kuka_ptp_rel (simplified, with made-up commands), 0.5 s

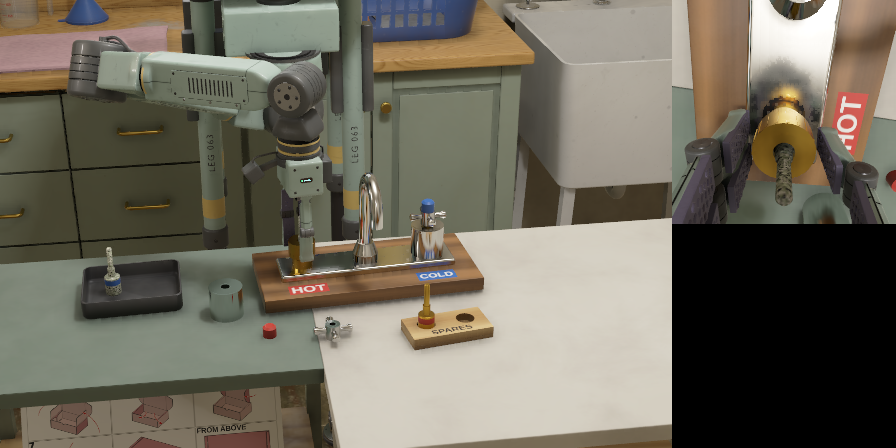R joints 69 109 -73 127 -65 91 142, 582 -6 78, 0 0 -100, 99 15 0, 48. Torso joints 594. Camera 2087 -123 838, -89 10 -44, 12 99 -2

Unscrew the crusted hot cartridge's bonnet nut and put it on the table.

PTP_REL {A1 -0.02, A2 -0.01, A3 0.04, A4 0.02, A5 -0.02, A6 0.03, A7 -0.22}
GRIP(34.1)
